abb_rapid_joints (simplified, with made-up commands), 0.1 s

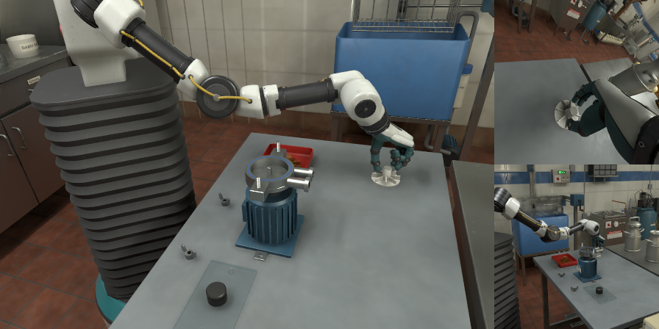R joints 42 26 54 28 -61 -15, 618 -464 42, -1 0 -100, 100 -3 -1, 35, tips 15 22 124, 23 72 125, 6 72 125, -10 40 66, -21 39 60. Torso joints 340. Base. Camera 91 -1117 552, 21 82 -53, 96 -28 -6
MoveAbsJ [42.5,25.8,54.1,28.3,-61.0,-14.8], v10, fine, tool0;
g_MoveTo 35.4;
Set_thumb [14.8,21.7,124.3];
Set_index [23.5,72.0,125.3];
Set_middle [6.0,72.2,125.2];
Set_ring [-9.7,40.4,66.3];
Set_little [-20.9,39.4,59.8];
Set_torso [340.3];
Set_base [0.0,0.0,0.0];

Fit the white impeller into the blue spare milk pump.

MoveAbsJ [42.7,25.5,52.2,28.3,-59.3,-15.6], v100, fine, tool0;
g_MoveTo 25.6;
Set_thumb [14.8,26.6,124.3];
Set_index [23.5,67.0,125.3];
Set_middle [6.0,67.3,125.2];
Set_ring [-9.8,40.4,66.4];
Set_little [-21.2,39.3,59.5];
